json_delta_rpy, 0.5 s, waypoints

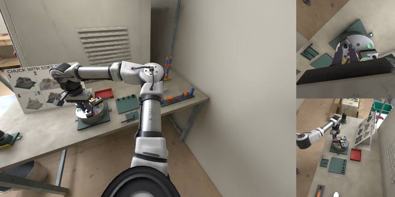R 675 268 131, 1 0 -100, 18 98 0, 20. Base. Camera 253 -13 547, 73 -12 -67, -16 -99 0

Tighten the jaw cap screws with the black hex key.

{"arm": {"position": {"x": -24.4, "y": -87.2, "z": 10.0}, "rotation": {"roll": -5.4, "pitch": 0.6, "yaw": 45.0}, "grip": 0.14}, "base": {"forward": 0.0, "left": -0.7, "turn_left": 0.0}}
